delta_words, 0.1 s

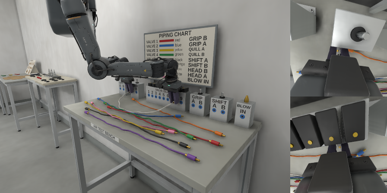R 159 286 939, 16 97 18, 70 2 -72, 21. L -115 287 1219, 20 97 15, 69 -3 -72, 17. Base. Camera 344, -1 26 96, 100 3 0

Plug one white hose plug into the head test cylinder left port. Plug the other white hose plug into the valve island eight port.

R right 1 tipaway 0 open 8 L right 1 tipaway 0 open 11 B500500500
